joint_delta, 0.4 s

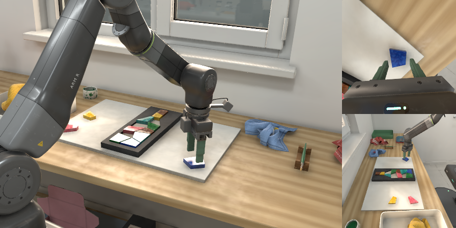R joints 13 46 81 0 53 30, 565 -186 54, 0 0 -100, -68 -73 0, 58. Torso joints 378. Base. Camera -330 -565 605, 81 42 -41, 47 -88 3

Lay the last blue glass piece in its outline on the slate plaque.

R500501501499496498500 B500500500
